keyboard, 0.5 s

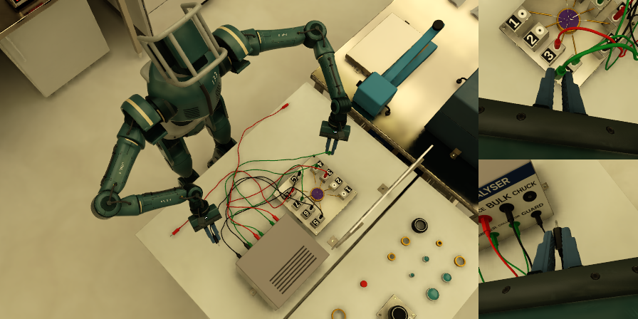R -100 1635 328, 37 67 -64, -87 0 -49, 12. L 355 1632 680, -8 85 -52, -97 6 24, 12. Base. Camera 1783, -1 93 37, 100 1 0

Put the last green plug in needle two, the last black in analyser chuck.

R> d58 f25 s35 q13 x12 L> d26 f42 s89 k8 q3 j4 x12
